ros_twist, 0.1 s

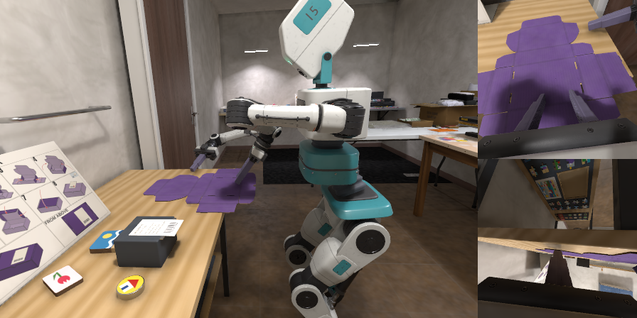R 647 -198 821, 33 86 -39, -93 36 0, 0. L 398 -38 826, 57 0 -82, 0 -100 0, 61. Base. Camera 295 1005 1206, 9 -96 -27, -100 -8 -4

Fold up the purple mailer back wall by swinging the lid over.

right_twist: {linear: {x: 0.000, y: 0.000, z: 0.000}, angular: {x: 0.00, y: 0.00, z: 0.00}}
right_gripper: {position: 0.000}
left_twist: {linear: {x: -0.001, y: 0.003, z: -0.044}, angular: {x: 0.00, y: 0.00, z: 0.00}}
left_gripper: {position: 0.061}
cmd_vel: {linear: {x: 0.000, y: 0.000}, angular: {z: 0.00}}
